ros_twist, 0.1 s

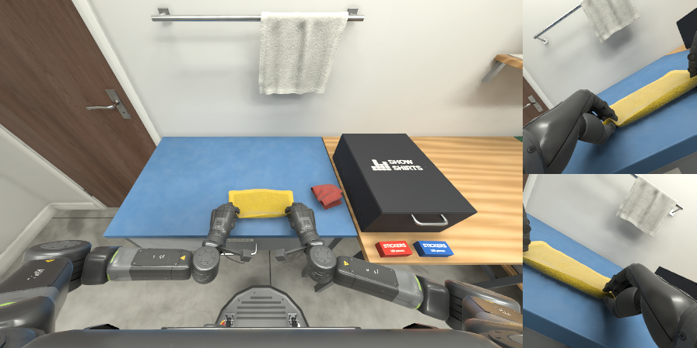R 393 -106 180, 56 18 -81, 82 0 57, 0, tips 15 41 123, 24 56 126, 4 55 124, -12 60 121, -28 57 109. L 390 96 182, 56 -17 -81, -82 0 -57, 0, tips 13 -42 122, 23 -55 126, 3 -58 125, -12 -55 120, -28 -53 109. Base. Head 0 48. Camera 75 0 773, 66 0 -75, 0 -100 0

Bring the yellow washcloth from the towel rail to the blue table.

right_twist: {linear: {x: -0.009, y: 0.002, z: 0.004}, angular: {x: 0.00, y: 0.00, z: 0.00}}
right_gripper: {position: 0.026}
right_thumb: {thumb_x: -0.001, thumb_y: -0.047, thumb_z: 0.007}
right_index: {index_x: -0.003, index_y: 0.028, index_z: -0.004}
right_middle: {middle_x: 0.000, middle_y: 0.030, middle_z: 0.004}
right_ring: {ring_x: -0.005, ring_y: 0.012, ring_z: 0.003}
right_little: {little_x: 0.000, little_y: 0.000, little_z: 0.000}
left_twist: {linear: {x: -0.010, y: 0.000, z: 0.005}, angular: {x: 0.00, y: 0.00, z: 0.00}}
left_gripper: {position: 0.026}
left_thumb: {thumb_x: 0.001, thumb_y: 0.053, thumb_z: 0.006}
left_index: {index_x: -0.009, index_y: -0.044, index_z: 0.001}
left_middle: {middle_x: 0.002, middle_y: -0.025, middle_z: 0.001}
left_ring: {ring_x: 0.000, ring_y: -0.013, ring_z: 0.000}
left_little: {little_x: 0.000, little_y: 0.000, little_z: 0.000}
cmd_vel: {linear: {x: 0.000, y: 0.000}, angular: {z: 0.00}}
head: {pan: 0.00, tilt: 0.00}
